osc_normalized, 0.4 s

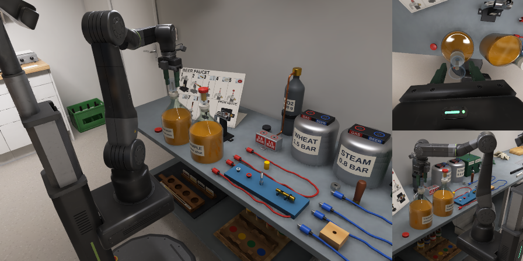R 418 209 309, 0 0 -100, 22 -98 0, 54. Base. Camera -176 -815 714, 49 72 -49, 80 -60 -7

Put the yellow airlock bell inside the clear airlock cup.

[0.006, -0.021, 0.195, 0.001, -0.001, -0.007, 0.02, 0.000, 0.000, 0.000]
